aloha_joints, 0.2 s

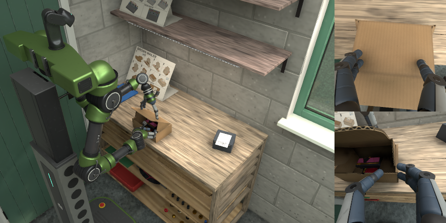R joints -3 -31 115 68 -47 32, 450 -124 970, 88 9 -47, 8 -100 -3, 29, tips 0 -24 145, 12 22 146, -12 22 147. L joints -22 21 92 36 -98 118, 539 -26 1017, 0 4 -100, -6 -100 -4, 121, tips 0 70 146, 12 -68 147, -12 -68 146. Torso joints 741. Camera -544 -1165 2274, 58 53 -62, 67 -74 0
[-0.382, 0.360, 1.610, 0.622, -1.705, 2.059, 0.96, 0.000, 0.070, 0.146, 0.012, -0.068, 0.147, -0.012, -0.068, 0.146, -0.044, -0.536, 2.015, 1.187, -0.819, 0.554, 0.23, 0.000, -0.024, 0.145, 0.012, 0.022, 0.146, -0.012, 0.022, 0.147, 0.741]

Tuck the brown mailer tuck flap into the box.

[-0.383, 0.335, 1.616, 0.620, -1.689, 2.049, 0.96, 0.000, 0.069, 0.146, 0.012, -0.068, 0.147, -0.012, -0.068, 0.146, -0.040, -0.606, 2.126, 1.111, -0.962, 0.770, 0.23, 0.000, -0.023, 0.145, 0.012, 0.023, 0.147, -0.012, 0.023, 0.147, 0.741]
